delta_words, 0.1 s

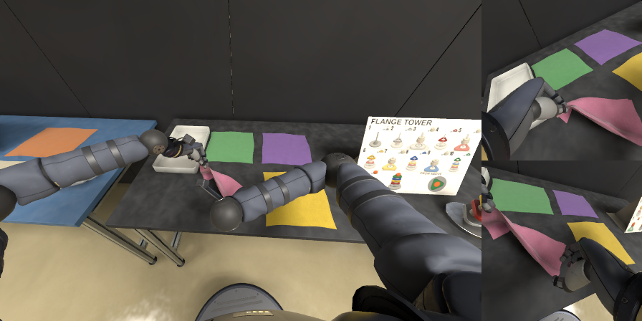R -20 526 287, -23 96 17, 65 2 76, 21, tips 15 22 124, 15 72 125, 6 44 75, -10 40 66, -22 39 60. L -143 473 434, 35 93 -11, -22 -3 -98, 0, tips 15 -43 126, 16 -56 127, 6 -45 63, -11 -43 55, -22 -42 51. Base. Head -8 46. Camera 579, 0 72 70, 100 0 0

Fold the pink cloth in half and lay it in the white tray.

R left 7 down 3 away 6 tipnear 4 cw 3 tipright 3 close 1t500500500i500500500m500500500r500500500l500500500 L right 0t502477491i505526489m500500500r500500500l500500501 B500500500
